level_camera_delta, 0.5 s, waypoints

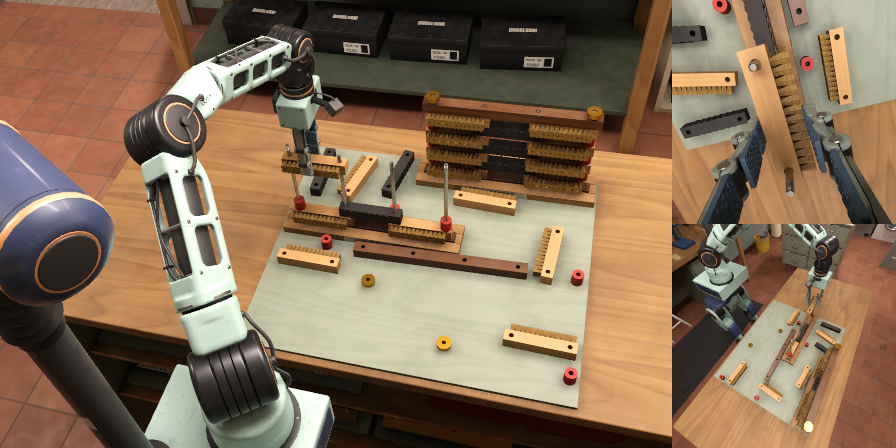R -173 1082 1102, -1 100 0, -27 -1 -96, 39. Base. Camera 2131, -8 76 65, 99 11 0

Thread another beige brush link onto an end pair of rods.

R499593500500500500491 B500500500
